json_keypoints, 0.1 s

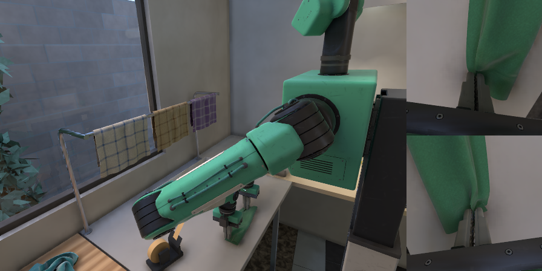R 359 -80 14, -1 0 -100, 99 10 -1, 3. L 342 132 14, 0 0 -100, -99 -11 0, 2. Base. Camera -40 773 730, 56 -75 -34, -81 -58 -5
{"right": {"points": [359.8, -79.8, 134.4, 347.5, -81.3, 14.5, 370.8, -78.9, 14.3]}, "left": {"points": [342.6, 132.5, 134.3, 331.3, 131.3, 14.3, 353.4, 133.7, 14.2]}, "base": [0.0, 0.0, 0.000]}

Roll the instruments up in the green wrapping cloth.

{"right": {"points": [357.1, -81.0, 132.7, 346.0, -82.4, 12.8, 366.3, -80.3, 12.7]}, "left": {"points": [339.2, 133.2, 132.6, 328.8, 132.1, 12.6, 348.7, 134.2, 12.6]}, "base": [-0.1, 0.0, 0.000]}
